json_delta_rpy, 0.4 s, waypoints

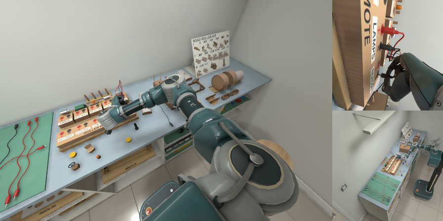R 630 -121 880, 25 -81 -53, 96 26 5, 1, tips 18 35 106, 19 56 108, 6 45 64, -10 43 57, -21 41 52. Base. Head -36 52. Camera 115 -46 1396, 50 -36 -79, -58 -81 0

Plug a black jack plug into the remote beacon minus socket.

{"arm": {"position": {"x": -1.6, "y": -1.9, "z": -5.2}, "rotation": {"roll": -0.1, "pitch": 0.1, "yaw": 0.0}, "grip": 0.00, "thumb": {"thumb_x": 4.0, "thumb_y": 24.1, "thumb_z": -16.0}, "index": {"index_x": 4.7, "index_y": -21.4, "index_z": -16.4}, "middle": {"middle_x": -0.1, "middle_y": 0.0, "middle_z": -1.0}, "ring": {"ring_x": -0.1, "ring_y": 0.0, "ring_z": -0.3}, "little": {"little_x": -0.5, "little_y": 0.0, "little_z": -0.1}}, "base": {"forward": 0.1, "left": 0.7, "turn_left": 0.0}, "head": {"pan": -0.1, "tilt": 0.1}}
